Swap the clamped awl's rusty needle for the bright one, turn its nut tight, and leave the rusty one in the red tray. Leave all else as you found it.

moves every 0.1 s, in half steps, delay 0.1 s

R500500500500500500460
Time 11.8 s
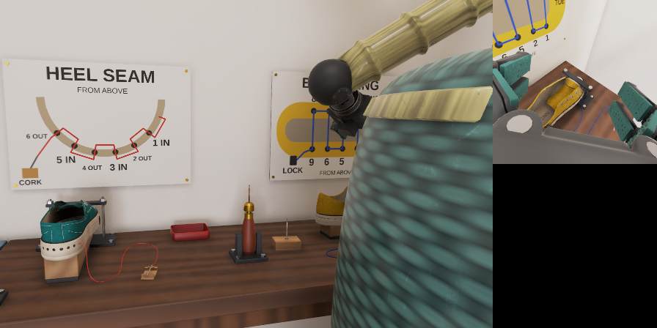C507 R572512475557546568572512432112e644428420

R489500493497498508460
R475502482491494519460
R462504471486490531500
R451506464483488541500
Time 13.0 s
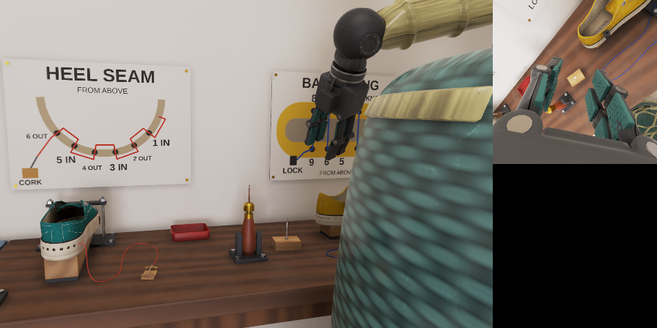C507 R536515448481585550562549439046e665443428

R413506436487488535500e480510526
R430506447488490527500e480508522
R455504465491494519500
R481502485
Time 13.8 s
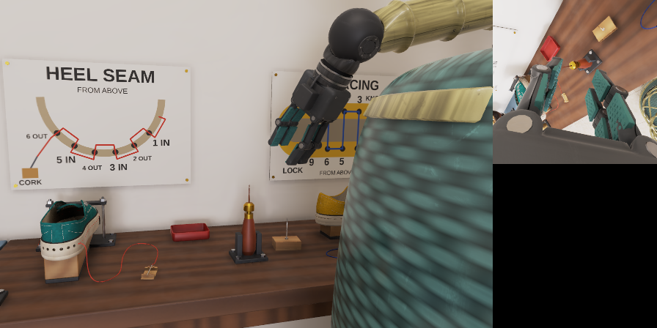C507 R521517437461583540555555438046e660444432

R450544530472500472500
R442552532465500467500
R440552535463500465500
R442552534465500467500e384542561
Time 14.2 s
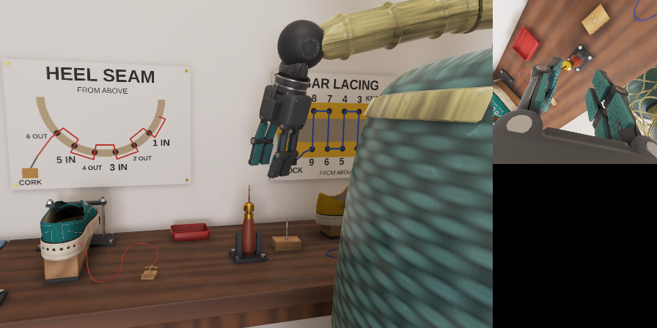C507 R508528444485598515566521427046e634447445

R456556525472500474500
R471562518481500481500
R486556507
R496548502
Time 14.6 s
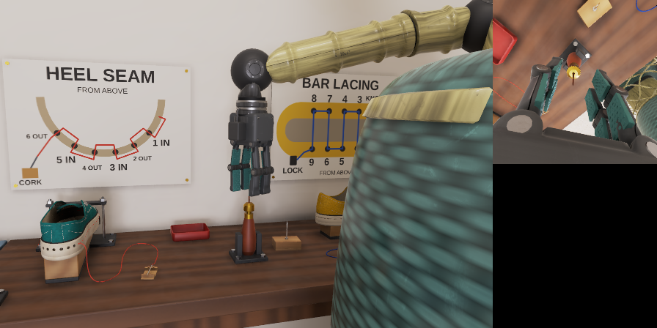C507 R501541448500600500567499426046e618456454

R502534500
R500524500
R500514500500500500500
hold
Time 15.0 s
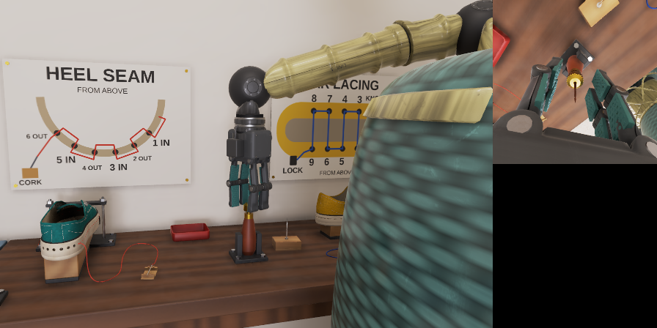C507 R501547448500600500567500426046e617457455

hold
hold
hold
R500500502500500500463
hold
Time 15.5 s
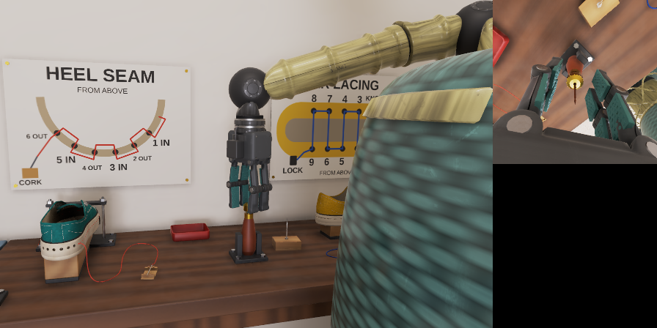C507 R501547448500600500567500426045e618457455

hold
hold
R500500500500496500500
R500500500500472500500
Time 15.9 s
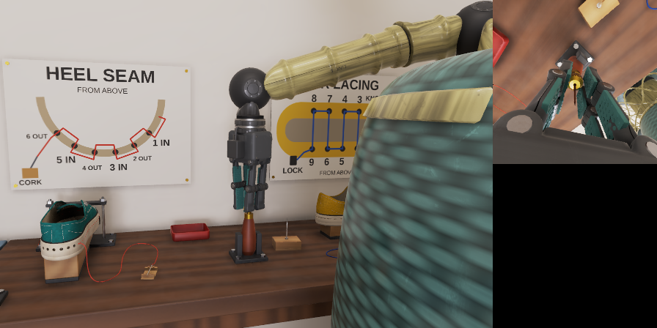C507 R502547449500600500567500426019e618458455

R500500500500444500500
R500500500500420500500e508542527
R500498500500404500500
R500498500500396500500
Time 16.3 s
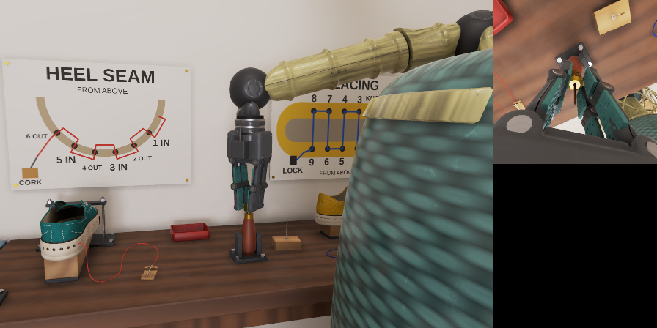C507 R502547449500600500590500457019e619463459

R500498498500394500500e504550528
R500498498498394498500
R500498498498396498500
R500498498500396498500
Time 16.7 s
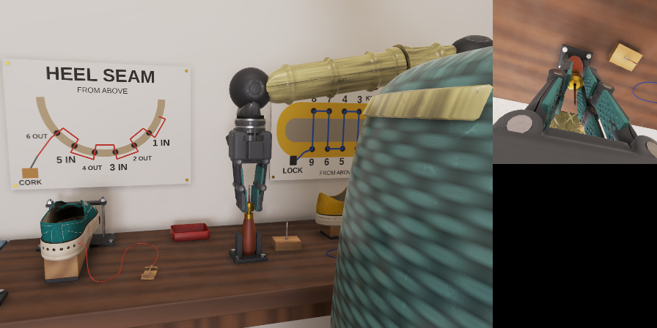C507 R502547449500600500594500534019e620473464

R500498498500394498500e500544520
R500498498500394498500
R500498500498396498500
R500498500498396498500
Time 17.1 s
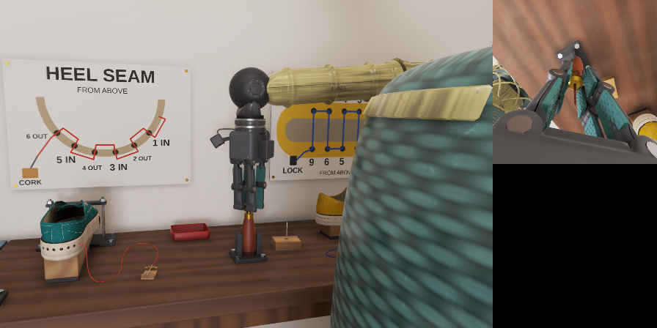C507 R501547449500600500532500595019e620484469

R500496500500394498500e497540514
R500496498500394500500
R500496500498396500500
R500496500498396498500
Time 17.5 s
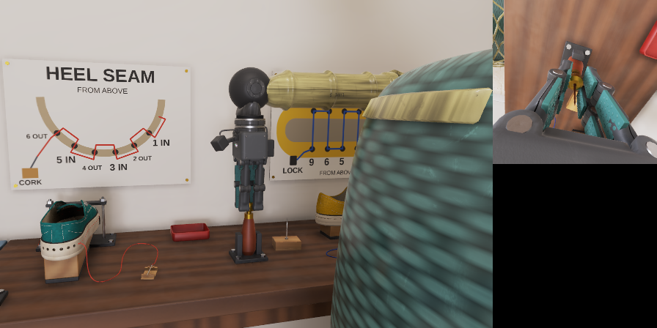C507 R501547449500600500454500589019e620492472

R500496500500394498500e495538512
R500496500500394498500
R500496500498396498500
R500496500498396498500
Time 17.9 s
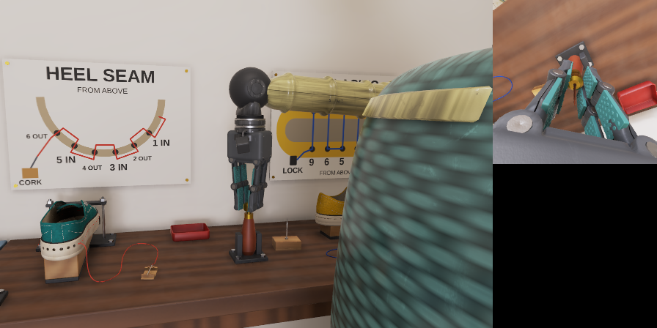C507 R502547449500600500404500529019e619500474

R500496500500394498500e490528507
R500496500500396498500
R500494500500400498500
R500494500500400498500e490524505
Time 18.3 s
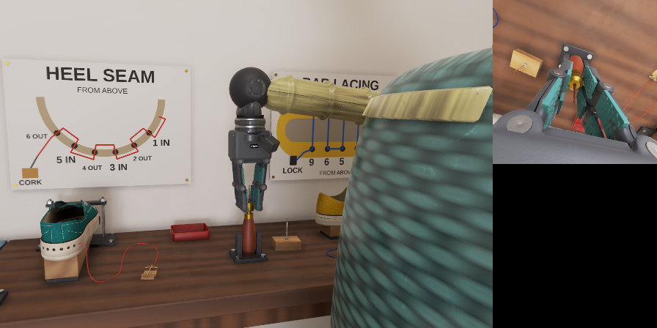C507 R502547449500600500408500461019e618505476

R500494500500400498500
R500494500500412500500e500490498
R500494500500428500500e504470494
R500494500500456500500
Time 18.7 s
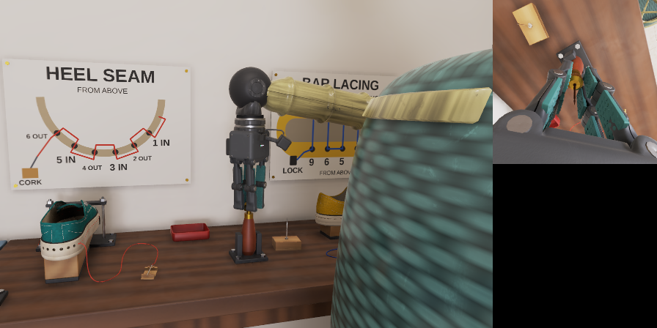C507 R502547449500600500457500410019e617508476

R500494500500482500500
hold
hold
R500494500500502500512
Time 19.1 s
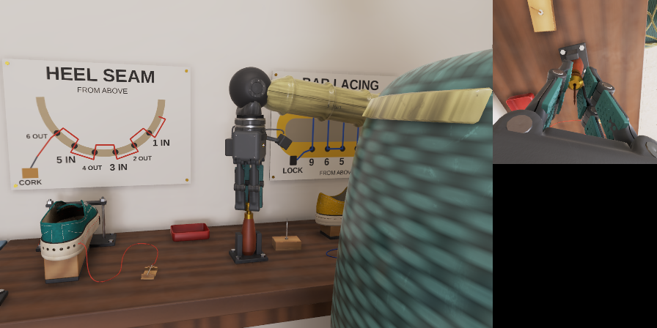C507 R502547449500600500477500403019e617506476

hold
R500496498
hold
R498502498500502500500
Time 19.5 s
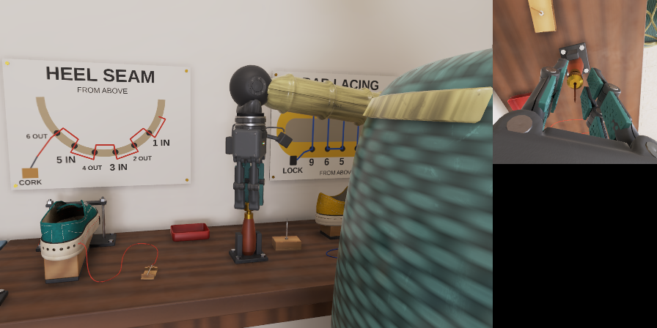C507 R502546449500600500476500403031e618506476

R500500500500524500500
R500500500500552500500
R500500500500578500500
R500500500500594500500e504474494
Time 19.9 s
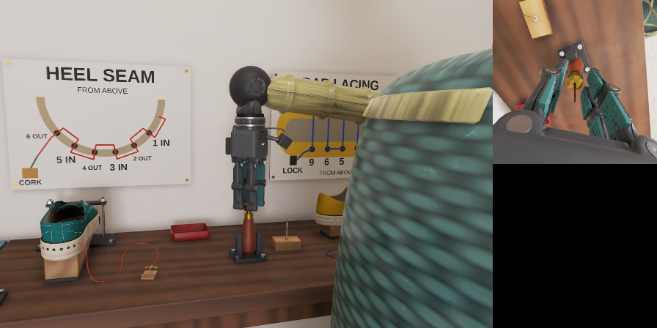C507 R502546449500600500458500409031e618504475

R500500500500602500500
R500500500502604500500e504474494
R500500498502604500500
R498500498500604502500
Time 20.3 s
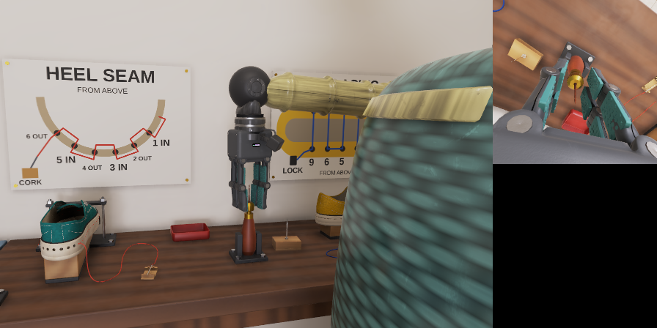C507 R502546449500600500404500472031e619496473

R500500500500604502500
R500498500500604500500e503468490
R500498500500606500500
R500500500500604500500
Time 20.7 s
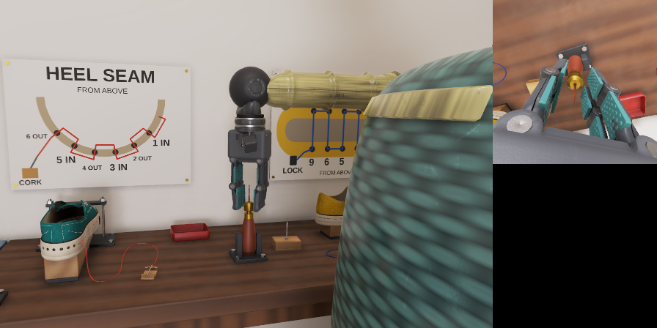C507 R502546449500600500408500540031e619490472

R500500500500604500500e503466488
R500500500502604500500
R500500500502604500500
R500498498502604502500e503464484
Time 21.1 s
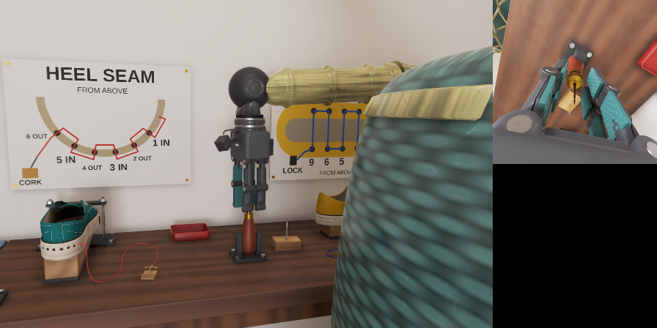C507 R502547449500600500474500596031e620480467

R500498498500604502500
R500502500500604500500
R498500500500604500500
R498498498502604500500e498458478
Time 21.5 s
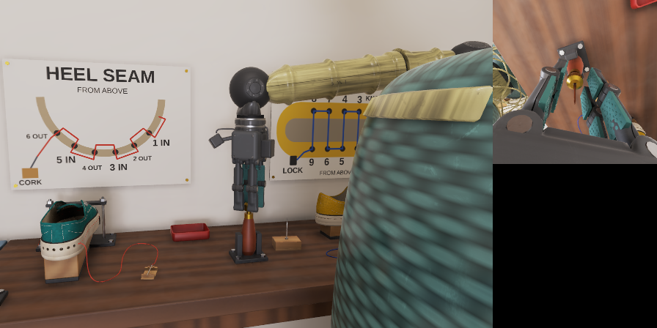C507 R502547449500600500550500586031e619471463

R502498500502604500500
R502500500500606502500
R500500500500608502500
R500500500500610500500e490450469
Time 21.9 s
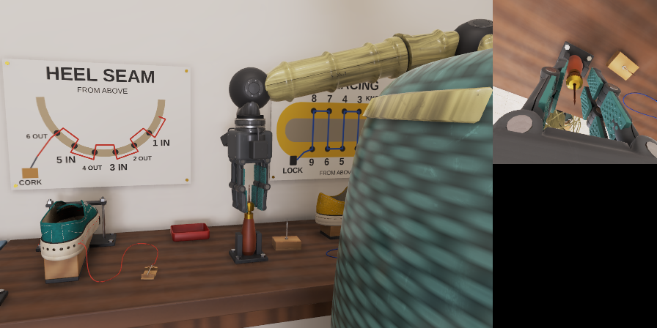C507 R502547449500600500597500524031e619461457

R498500500502608500500
R498498500502594500500
R500498498500574500500
R500500500500544500500
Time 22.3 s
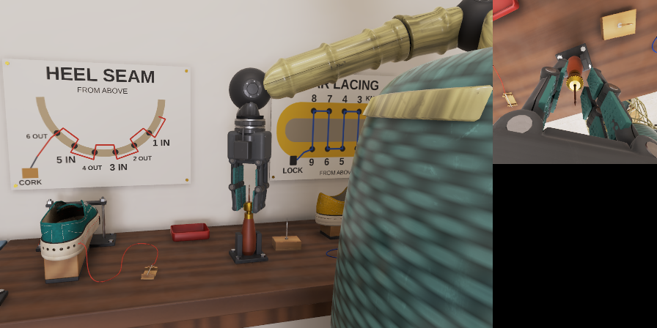C507 R501547449500600500590500457031e616452451

hold
R500500500500502500500
R500500500500500500478
hold
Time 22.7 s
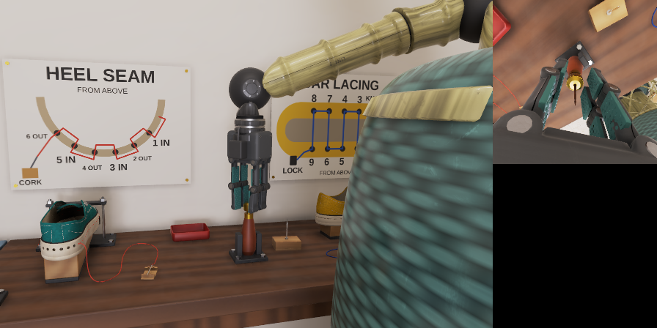C507 R502547449500600500580500440031e615449449

hold
hold
R500498500500496500500
R500498500500474500500e507520515
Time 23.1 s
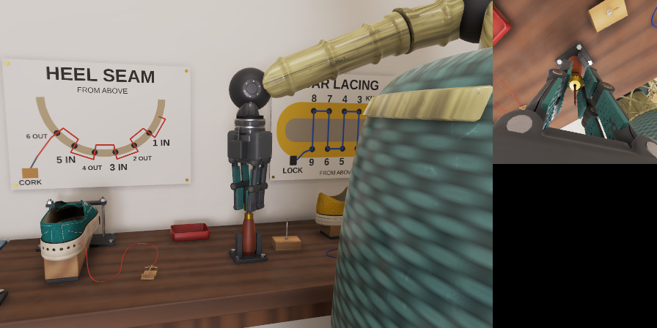C507 R502547449500600500580500440019e615450449

R500498500500446500500
R500498500500418500500
R500498498498400500500
R500498498498392500500
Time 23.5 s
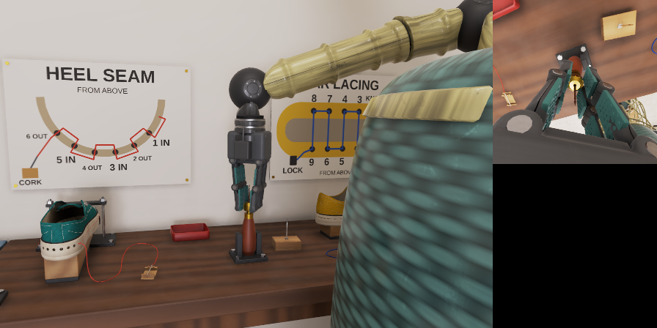C507 R502547449500600501597500474019e617455454

R500498498498390498500
R500498498498392498500
R500498498498396500500e506552530
R500498498500396500500
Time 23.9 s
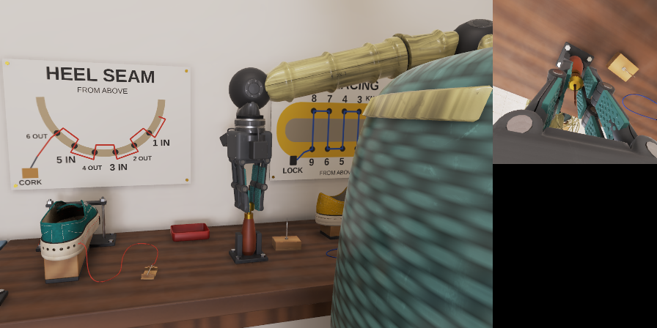C507 R501547449500600500579500562019e620469462

R500496500498396500500
R500496500498396498500e502546522
R500496500500396498500
R500496500500396500500
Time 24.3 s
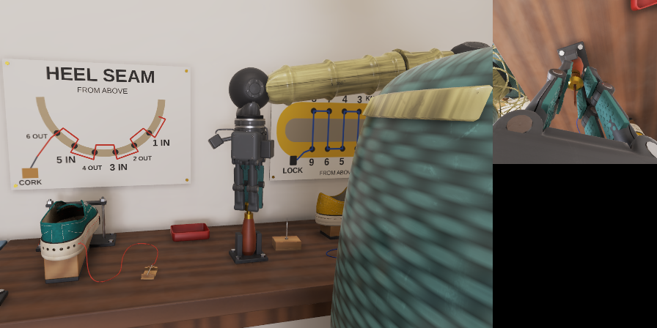C507 R501547449500600500512500599019e620479467

R500496500500394500500
R500496500498394500500e499542516
R500496500498396498500
R500496500500396498500
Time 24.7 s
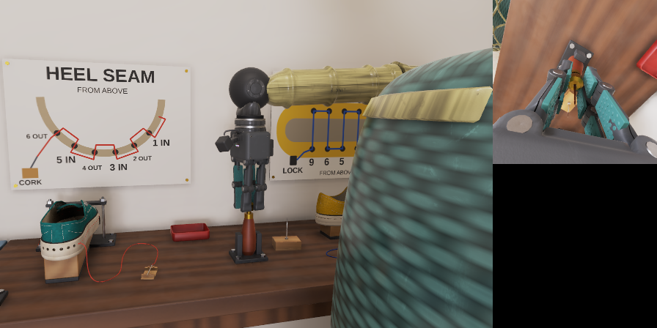C507 R501547449500600500445500583019e620485470

R500496500500396498500e497538514
R500496500500396498500
R500496500500396498500
R500494500500396498500
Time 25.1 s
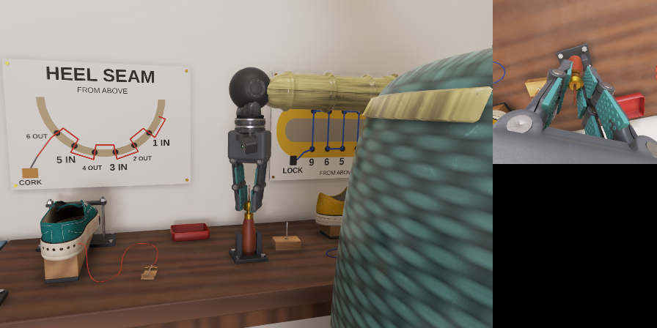C507 R502547449500600500400500510019e619495473

R500494500500396498500e493530509
R500494500500396498500
R500494500498396498500
R500494500500398498500e492528507
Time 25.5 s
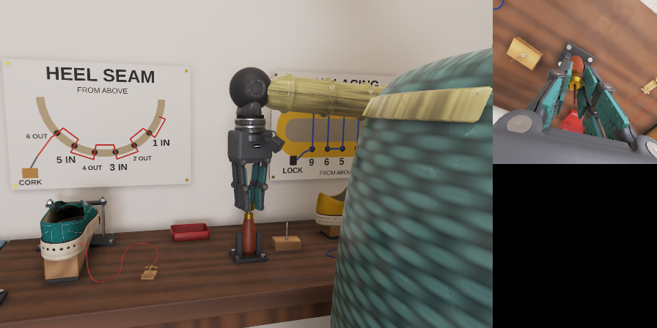C507 R502547449500600500423500436019e618502475

R500494500500410500500
R500494500500428500500
R498494498500460500500
R498494498500486500500
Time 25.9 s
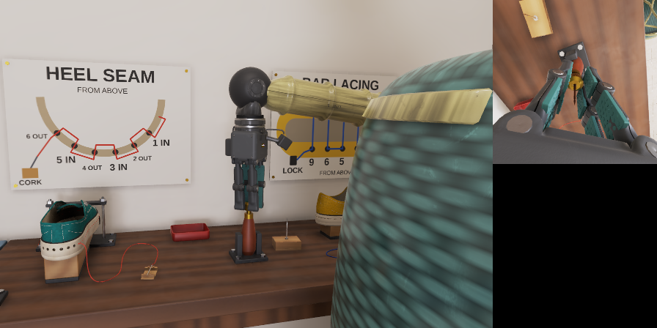C507 R502547449500600500474500404019e617506476

hold
hold
R500494500500502500512
hold
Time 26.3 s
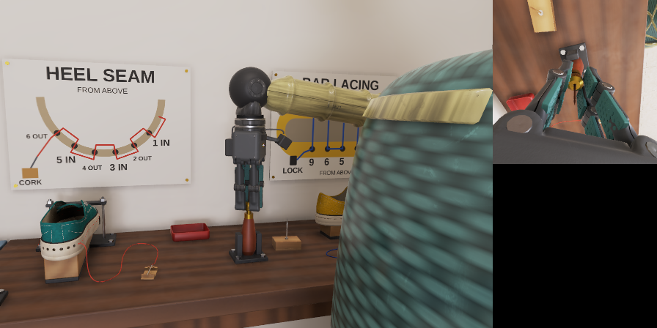C507 R502547449500600500476500403019e617506476

hold
hold
R498502498500504500500
R500500498500528500500
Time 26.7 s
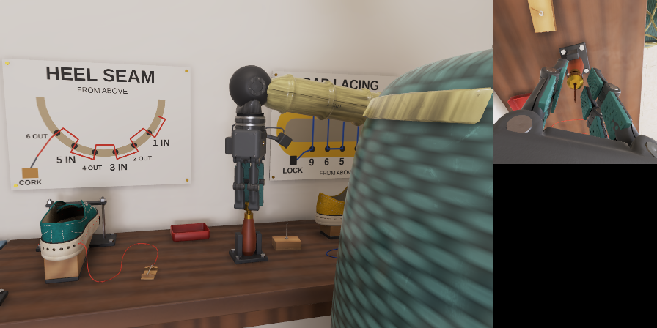C507 R502546449500600500476500403031e617506476

R500500498500558500500
R500500500500582500500e504480496
R500500500500596500500
R500500500500602500500e506474494
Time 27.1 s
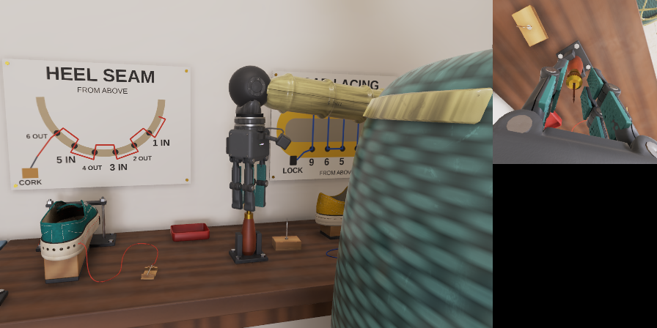C507 R502546449500600500433500426031e618501475

R500498500502604500500
R500500500502604500500e503470492
R500500500500604502500
R500500500500604502500
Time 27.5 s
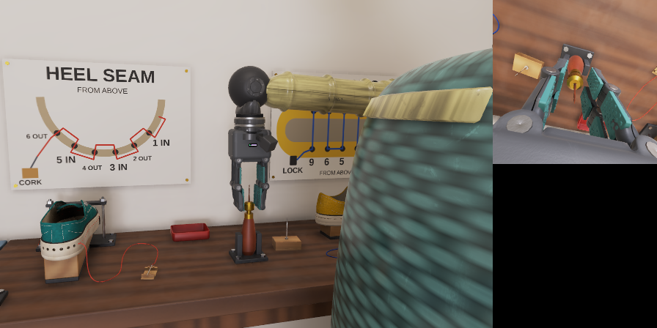C507 R502546449500600500400500495031e619495473

R500498500500604500500e503468490
R500498498500604500500
R500500500502604500500
R500500500502606500500e503464488
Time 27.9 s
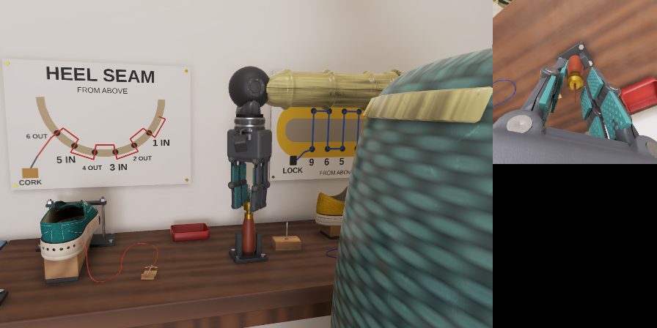C507 R502546449500600500427500568031e620486470

R498498498500604502500
R500500500500604502500
R500500500500604500500e501460482
R500500500502604500500
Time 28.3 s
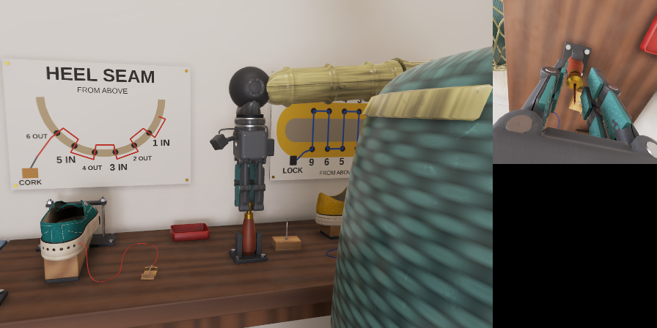C507 R502546449500600500498500600031e620478467

R500500500502604500500e499462482
R500498498500604500500
R500498500500604502500
R500500500502606500500
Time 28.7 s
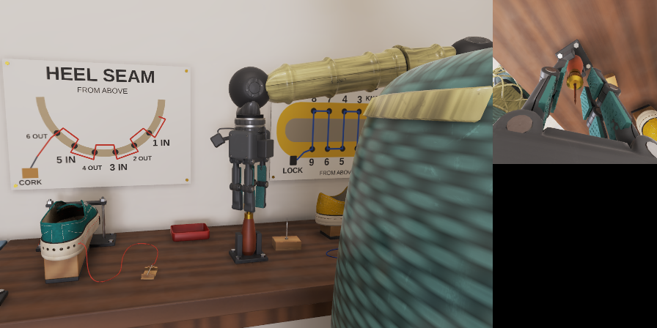C507 R502547449500600500569500572031e620469462

R500498498500608500500
R498498500500608502500e494456472
R500500500502608500500
R500500500502606500500
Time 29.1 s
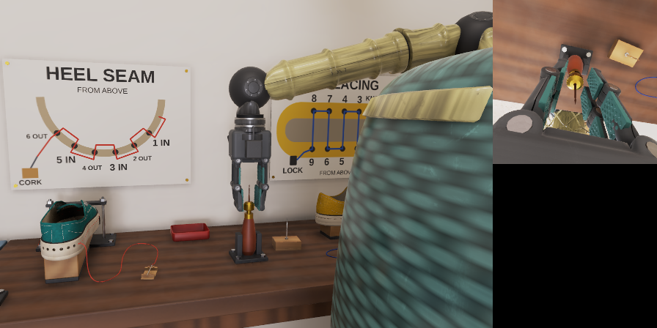C507 R502546449500600500600500499031e618458455

R500498500500590500500
R500498500500568500500e494470478
R500500500500538500500
hold
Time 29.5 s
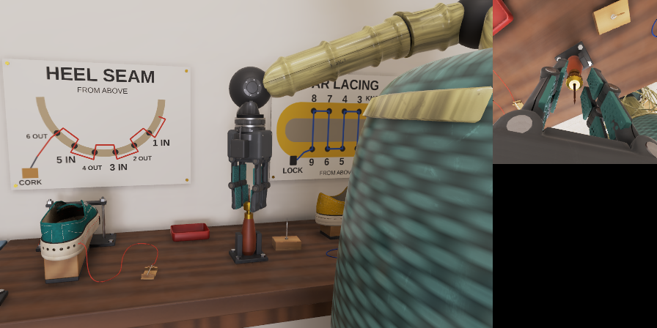C507 R502546449500600500581500442031e616451450

hold
R500500500500500500478
hold
hold
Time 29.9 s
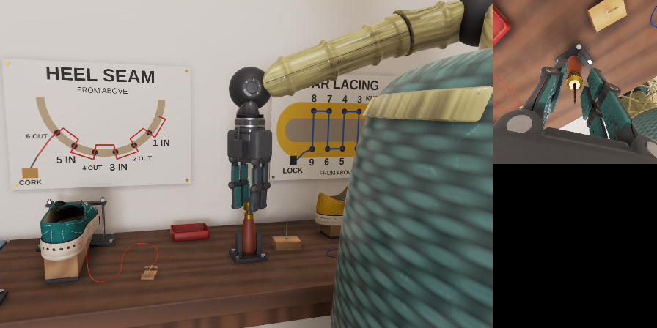C507 R502547449500600500580500440028e616451450

hold
R500500500500492500500
R500500500500468500500
R500500500500440500500
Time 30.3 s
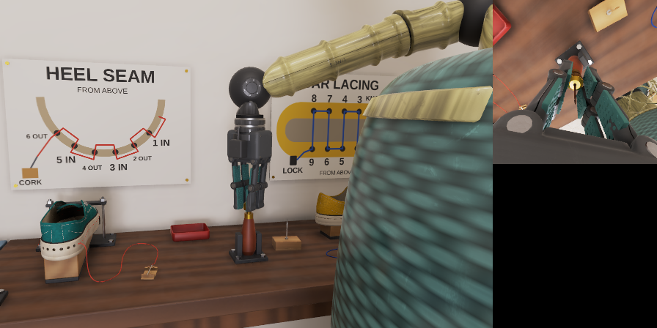C507 R501547449500600500583500444018e616452451

R500500500500414500500
R500498500500398500500
R500498500498392500500
R500498500498390500500e511556535
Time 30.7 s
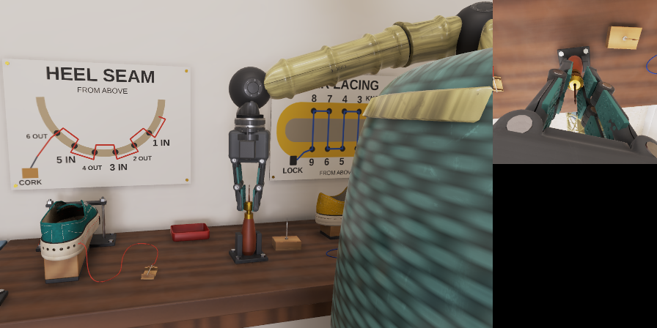C507 R502546449500600500600500509018e619462458

R500498500500392500500
R500498500500396500500
R500498500498396498500e504550526
R500498500498396498500
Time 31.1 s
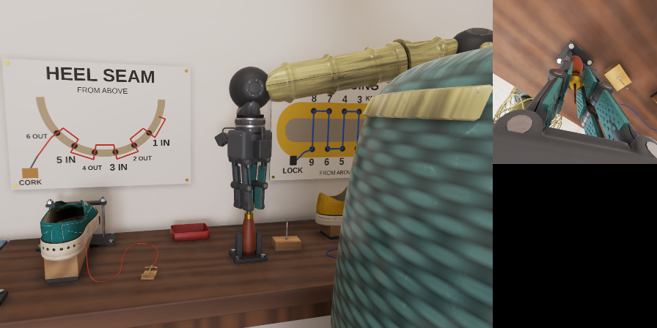C507 R502546449500600500570500572018e620470463

R500498500500396500500
R500498500500396500500
R500498500498396500500e499542518
R500498500500394500500
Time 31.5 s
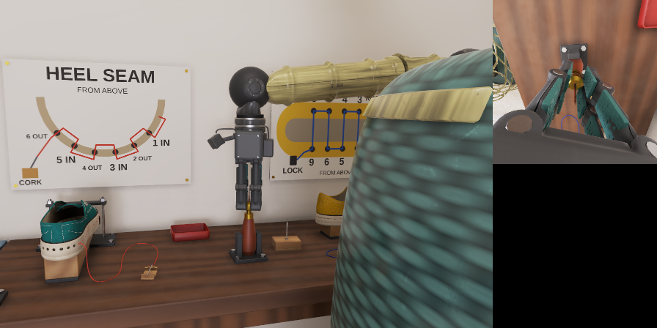C507 R502546449500600500488500599018e620482468

R500498500500394498500
R500496500498396498500e495540514
R500496500498396498500
R500496500500396498500
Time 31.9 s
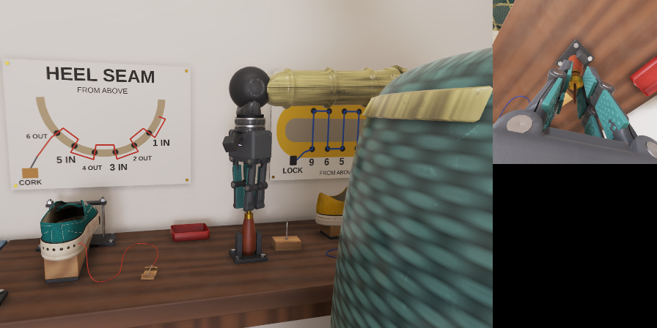C507 R502546449500600500421500561018e620490471

R500496500500396498500
R500496500498396498500e495538512
R500496500500396498500
R500496498500396500500
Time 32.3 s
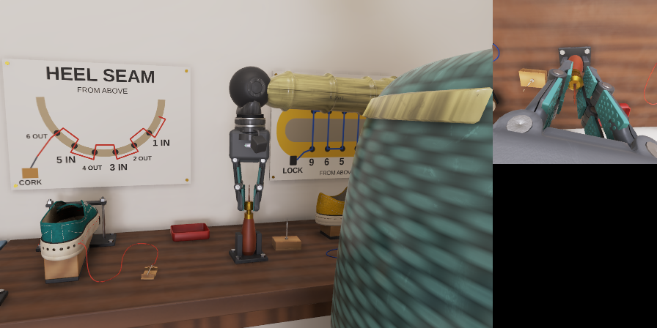C507 R502546449500600500401500486018e619498474

R500496498500396500500
R500496498500394498500e493532509
R500496498500400498500
R500496498500414498500
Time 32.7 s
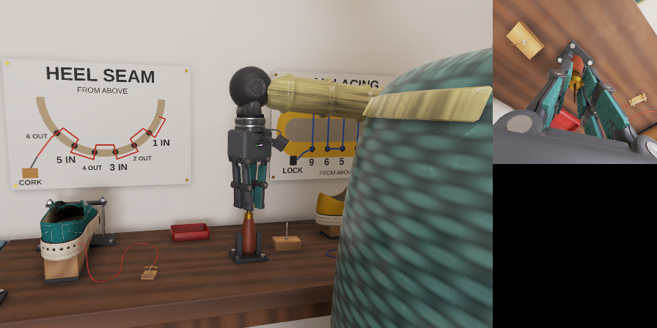C507 R502546449500600500433500426018e618503475

R500494500500434498500
R500494500500466500500
R500496500500490500500
hold
